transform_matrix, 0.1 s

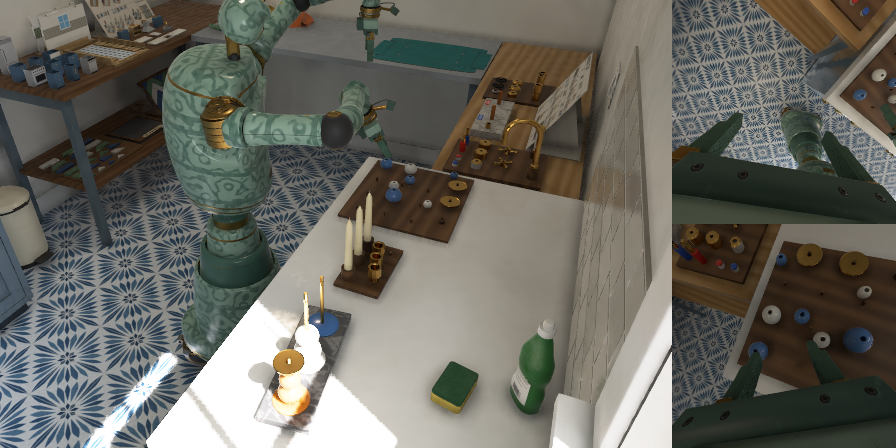R 525 -32 119, 50 7 -87, 13 -99 -1, 63. L 483 308 314, 1 0 -100, 0 -100 0, 110. Base. Camera 363 -1586 945, 0 81 -59, 100 0 1
right matrix: 0.858 0.128 0.497 0.525 0.108 -0.992 0.070 -0.032 0.502 -0.006 -0.865 0.119; gripper: 0.063
left matrix: 1.000 0.003 0.011 0.483 0.003 -1.000 0.000 0.308 0.011 0.000 -1.000 0.314; gripper: 0.110
base: 0.000 0.000 0.000

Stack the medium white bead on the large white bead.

left matrix: 1.000 0.003 0.011 0.482 0.003 -1.000 0.000 0.308 0.011 0.000 -1.000 0.314
base: 0.017 0.008 0.004
